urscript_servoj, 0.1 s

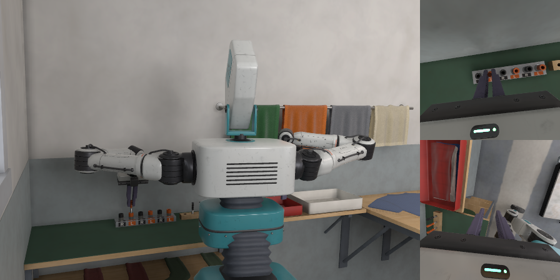R joints 112 72 -96 139 -82 92 -36, 327 -268 170, 14 -2 -99, -97 -22 -13, 34. L joints 93 65 -96 103 -106 71 -131, 542 360 97, 37 5 -93, 14 -99 0, 10. Torso joints 330. Base. Camera -1199 391 609, 97 -22 -13, -22 -98 2
servoj([1.9610, 1.2637, -1.6802, 2.4213, -1.4308, 1.6136, -0.6337]) # right
rq_move(187) # right
servoj([1.6166, 1.1382, -1.6839, 1.8018, -1.8579, 1.2384, -2.2790]) # left
rq_move(234) # left
set_torso([0.330])
set_base([0.000, 0.000, 0.0000])

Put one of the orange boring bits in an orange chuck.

servoj([1.6085, 1.1380, -1.6868, 1.8013, -1.8647, 1.2291, -2.2759]) # left
rq_move(255) # left
set_base([0.000, 0.000, -0.0002])
